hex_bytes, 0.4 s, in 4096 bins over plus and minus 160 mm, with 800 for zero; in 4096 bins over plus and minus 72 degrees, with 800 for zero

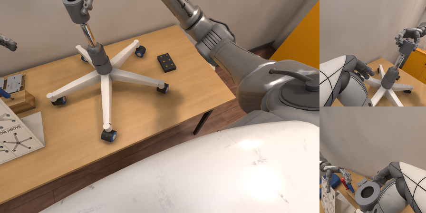R -256 278 498, -50 61 -61, -77 0 64, 51, tips 13 16 134, 26 83 136, 7 84 135, -11 46 60. L -494 353 365, 77 63 -14, -17 -1 -99, 91, tips 10 2 134, 25 -104 135, 7 -105 135, -11 -105 132. Base. Camera 696, 0 88 47, 100 0 0

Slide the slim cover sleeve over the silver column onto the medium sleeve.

5CF7FC9A9800800800A6180080080080080080080080080080080080080A7F67FE8008008001EE800800800800800800800800800800800800800800800
